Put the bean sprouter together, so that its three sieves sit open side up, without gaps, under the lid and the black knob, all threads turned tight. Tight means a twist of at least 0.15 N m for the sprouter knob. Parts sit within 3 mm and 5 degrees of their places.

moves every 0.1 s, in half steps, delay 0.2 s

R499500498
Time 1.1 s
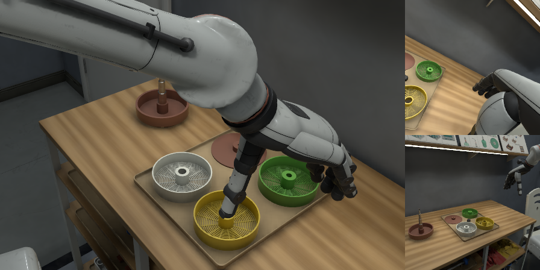C538 R528616368499600501591500542136t521485675i530648677m506649678r482650673l460647646e415513307

hold
Ri501500500m501500500r500485502l500497502
Ri503500500m502500500r501441491l502469509
Rm503500500r502417458l509424494
Ri502501500r503434425l510416453
Rr501474440l505452435
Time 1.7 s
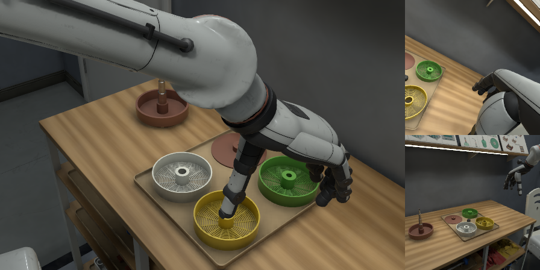C538 R528616368499600501591500542136t521485675i532648677m507649678r483603669l462623654e414513307

Rr501495474l502489452
Rr501500497l500501485
Ri501499500r501500494l501501494
R498510510501494502500t500506502i501494501m500494500
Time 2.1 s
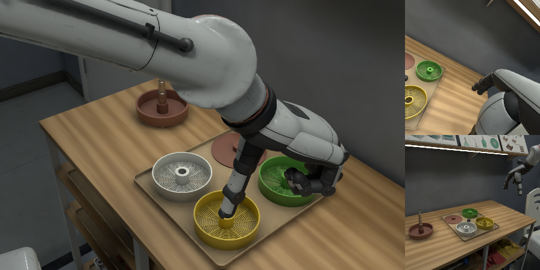C538 R528616368499600501591500542136t521484675i533648677m509649678r485556600l470555588e414513307

R495526525504486505500t500511501i500490500m500488500r500500496
R490544539506478508500t500511501i500494499m500488500
R486556550509472508500t500511500i500496498m500488500
R486562555510470510500t500511500i500493499m500488500
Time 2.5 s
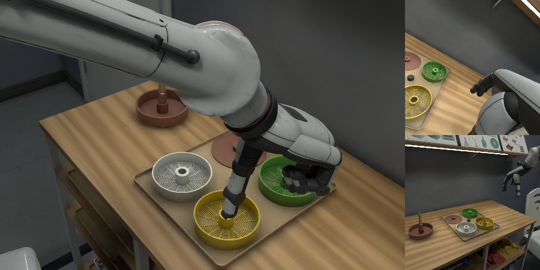C538 R527620372497600502588502548123t522493677i533636680m509640678r486557594l470556585e417513308

R486562555510470510500t500511500i500489500m500488500
R487562557510470510500t500511500i500489500m500488500
R485564558513468510500t500511500i500488500m500488500
R484564559513468510500t500510500i500489500m500488500
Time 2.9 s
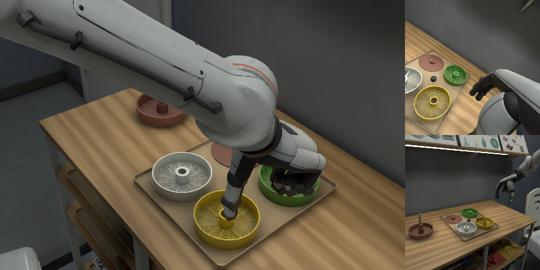C538 R523634384489599505574505567097t522507677i533626678m509624678r486557594l470556585e430513314

R485560558513470510500t500509500i500488500m500488500
R485560558512470511500t500509500i500488500m500490500
R487564557510470510500t500509500i500495500m500495500
R486564555512470508500t500502500m500499500
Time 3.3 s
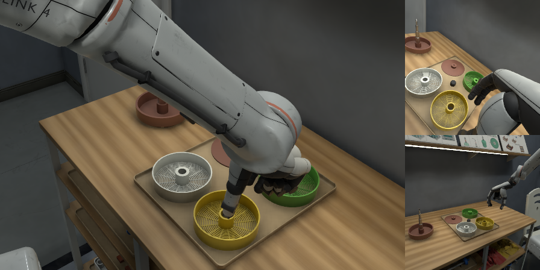C538 R519650399478597508552505585065t522521677i533608678m509607678r486557594l470556585e452519326

R486564555513470510500t500507499i500494499m500494499r500500498l500500498
R486558550512474508500t500501500i500497500m500499500r500500499l500500499
R490548539508482507500t500506499i500497499m500497499
R492530525505492503500t501518497i499492499m500493498r500501497l501500498
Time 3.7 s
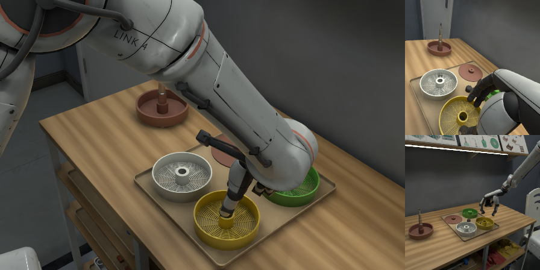C538 R516664411469595509532502595053t522528676i533603678m509602678r486557593l470556584e468529336

Rt500501500i500501500m500502500r500500501l500500501
R497500500m500504501
R500498497502500499500
Rt500498501
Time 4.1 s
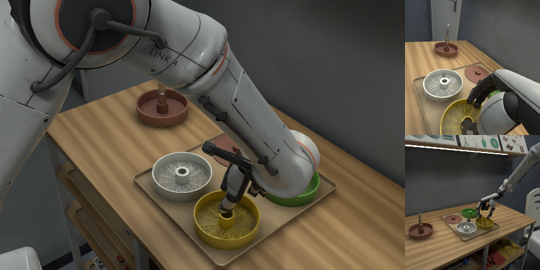C538 R515668415467594509528500596049t522533676i533603678m509602677r486557593l469556584e472533339

R499514496t500505500i500496500m500496500
R498542491
R500558490t500505500i500496500m500496500
R499560493t500504500i500496500m500496500
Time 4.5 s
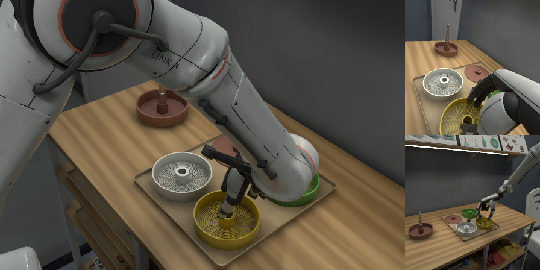C538 R515670414467594510528500596047t522533677i533601678m509601678r486557594l469556585e472533340

R499542496i500496500m500496500
R497516497t500504500i500496500m500496500
Ri500496500m500497501
R497504497t500504500i500496500
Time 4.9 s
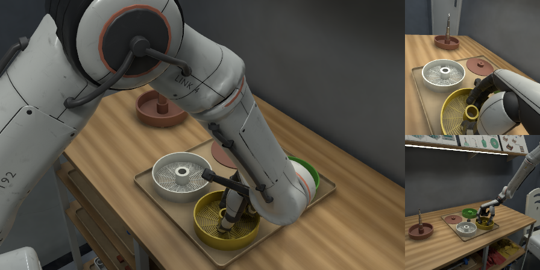C538 R515681414467594510528500596037t522538677i533596678m509595677r486557594l469556585e478539342

Rt500499500i500496500m500496501
Ri500496501
Ri500496500m500496500
Ri500495500m500495500
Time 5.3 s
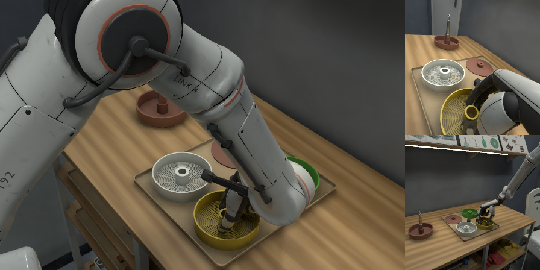C538 R515681414468594510528499596033t522538677i533591678m509593678r486557594l469556585e478539342

Ri500494500
Ri500495500m499496501
Ri500499500m499496501
Rt500502500i500498500m500501501
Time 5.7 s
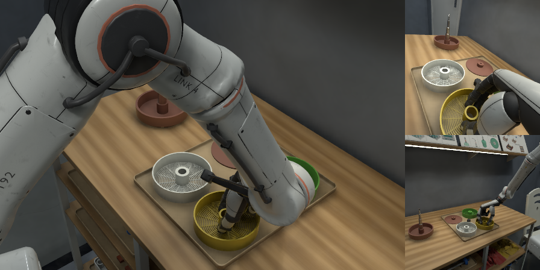C538 R515681414468594510528499596029t522537677i534585679m509589677r486557594l469556585e478539342

Rt500510498i499495498m500499499r500500498l501500499
Rt501516496i499492497m500496498r500500496l501501496
Rt501520495i499491497m499493498r500500496
Rr500500496l501501496
R497502497i498491497r500500496l501501497
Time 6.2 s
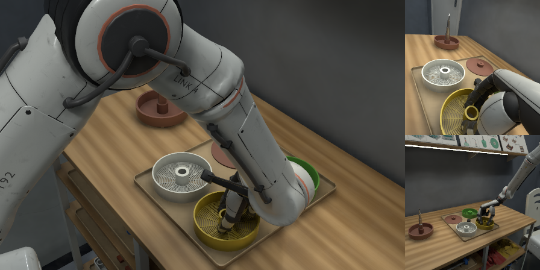C538 R515681414468594510528499596025t522539676i534583678m509587676r486557590l470557581e478539342

R497484497r500500496l501501497
R499458498r500501496l500501497
R493428511
R487406529t502516496r500501496l500501497
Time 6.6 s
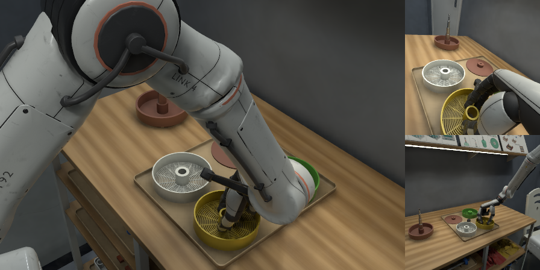C538 R515677413468594510528500596025t521539676i534583678m508587677r486557585l470558577e476537341

R479410553t502518496m500493497r499501496l500501497
R471426575499500498500l500501497
R462444587r499502498
R462450590
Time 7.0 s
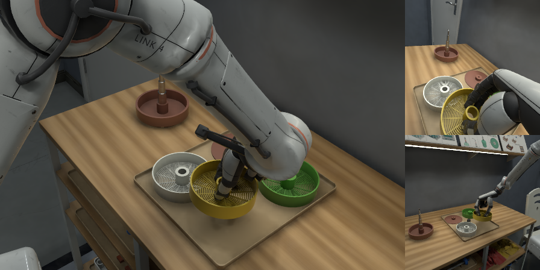C538 R512661422468594510528500596025t521539677i534583678m509587677r486558581l469559574e468530340

R463452591502502499500
R462452593500502497500r500502499l500500499
R460454594
R462454593
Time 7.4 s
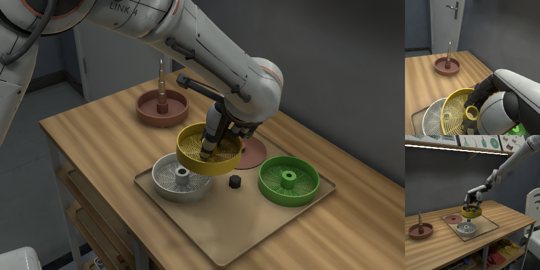C538 R502649445469595508529501596024t521540677i534583678m509587677r486560580l469560573e459529347

R462454593502502499500
R462452590
R461454591
R462456593503500497500
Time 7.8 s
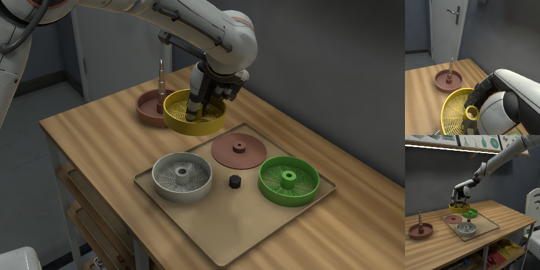C538 R495641463470595508529502596024t521540677i534583678m509587677r486561579l468560572e456530352

R463462594502502496500
R460468597
R460480597
R458490601
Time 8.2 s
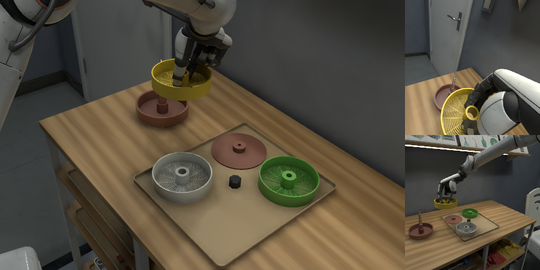C538 R485632487471595507530502595024t521540677i534583678m509587677r486561579l468560572e452536364

R460502600502502499500
R460510597
R464514586503502497500
R470512568
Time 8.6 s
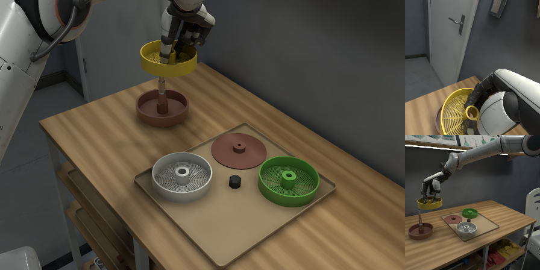C538 R476632510472596507530502595024t521540677i534583678m509587677r486561579l468560572e451550378

R483506539
R496502514
hold
hold
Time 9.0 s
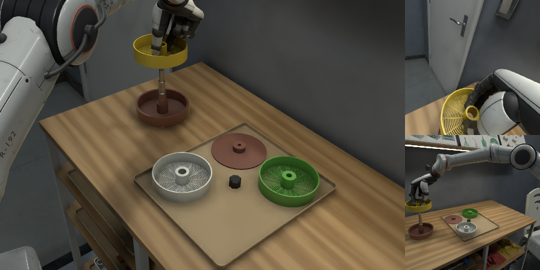C538 R472635520473596507531502595024t521540677i534583678m509587677r486561579l468560572e450560385

hold
Rt503518495m500492497
R497496497
R499494496
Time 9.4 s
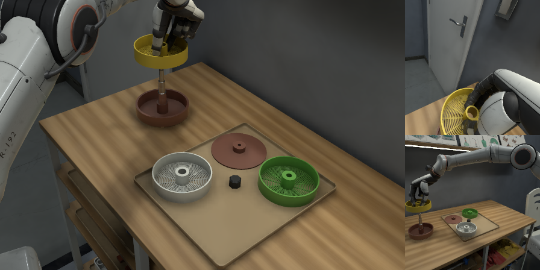C538 R472635520473596508531501595024t521540677i534583678m509587677r486561579l468560572e450560385

R499494496
hold
hold
R496506498503500497500
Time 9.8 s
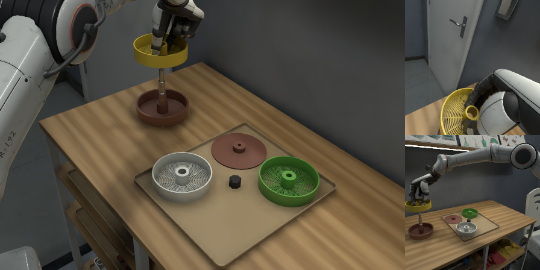C538 R472634520473596508531501595024t522540677i534584678m509587677r486561579l468560572e450559384

R493514498503500495500
R492520496503500495500
R496524495
R499540496502500499500
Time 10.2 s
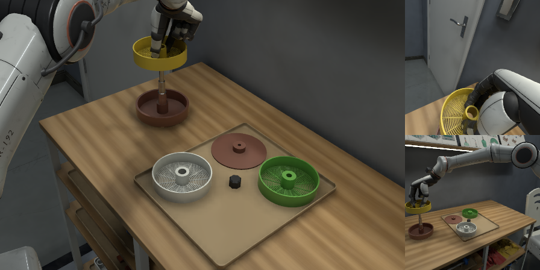C538 R471637520475596510531498595024t522540677i534584678m509587677r486561579l468560572e449558384

R500556497
R499562498
R500560497
R500558497
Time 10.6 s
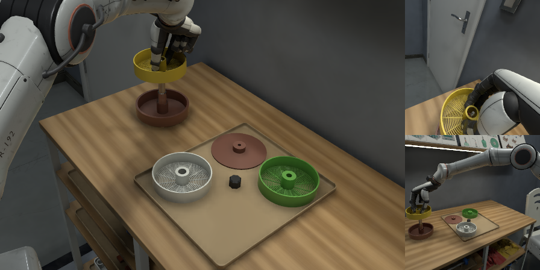C538 R471649520476596510531498595024t522540677i534584678m509587677r486561579l468560572e449561386

R500560497
R500552497
R499542496
R500534497
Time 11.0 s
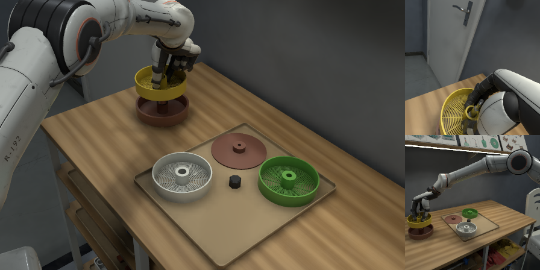C538 R471662520476596510531498595024t522540677i534584678m509587677r486561579l468560572e450566388

R497534497
R496530498t501517496
R496528498
R496516498
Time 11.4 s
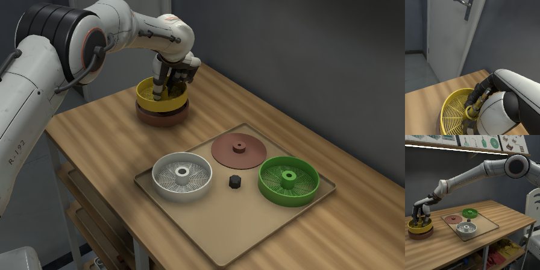C538 R472670520476596510531498595024t522540677i534583678m509587677r486561579l468560572e451570389

hold
R497504497
hold
Rt501513497i499494498m500494497
R497502497t500504499i500498499m500498499
R497500497t500499500i500501500m500501500
Rt500499500i500501500m500501500
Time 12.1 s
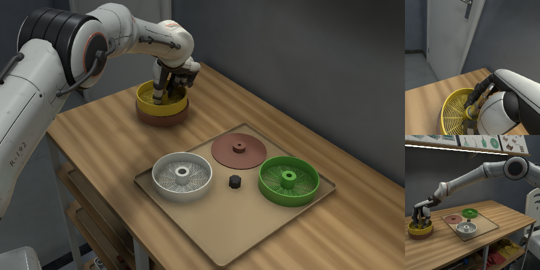C538 R472672520476596511531497595027t521538677i534584678m509588677r486561579l468560572e451571390

R497494497t500498500i500502500m500502500
R497470497t500498500i500502500m500503500
R497440497t500495500i500507500m500506500r500499502l500499502
R499410498t500491500i500516500m500512500
R499398496t500492500i500516500m500512501r500497508l501497507
R501390494t500497500r500498505l502496506
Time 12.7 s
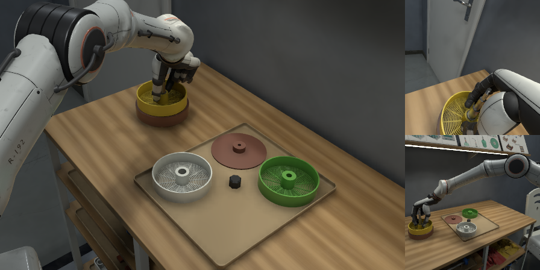C538 R471664520476596511531497595037t521534677i534590678m509594677r486561581l468559573e450565388

R503392485r500496506l501498507
R508408460498498501500r500497505l501500505
R516430433500498503500
R522466413500498503500r500500503l501500502
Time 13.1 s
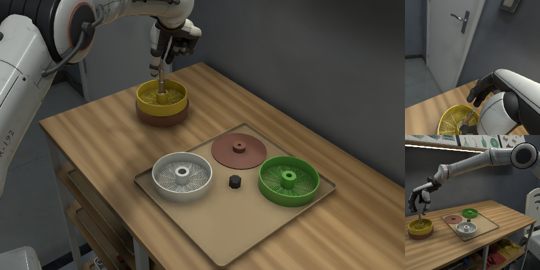C538 R472644519476596511531497595054t521529677i534604678m509604678r486557587l469555580e449557384

R523496399498496504500r500501502
R525522395
R525534397498498504500r500501502l500500501
R523544401497498505500
